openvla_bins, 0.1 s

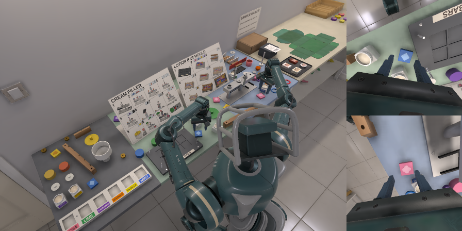R 623 -176 1463, 4 69 73, -51 -61 61, 55. L 159 77 1260, 5 68 73, -100 8 -1, 55. Base. Camera 1056, -5 -68 -73

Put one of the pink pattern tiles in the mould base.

128 129 130 128 129 129 127 128 129 130 128 129 129 127 128 128 128
